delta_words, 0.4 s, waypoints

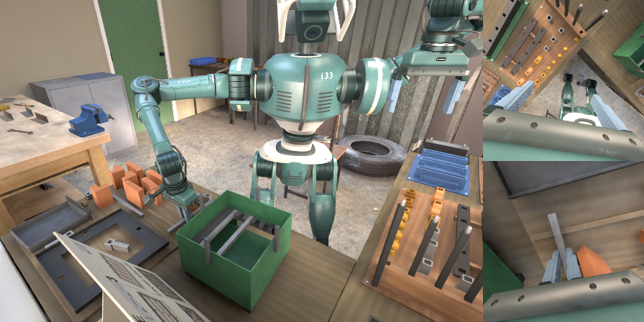R -185 541 633, 8 99 11, -79 0 62, 12. L 407 179 580, 0 100 0, -99 0 14, 110. Base. Camera 574, -1 48 88, 100 2 0

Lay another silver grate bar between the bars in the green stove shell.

R up 17 tipaway 0 close 11 L right 0 B500500500
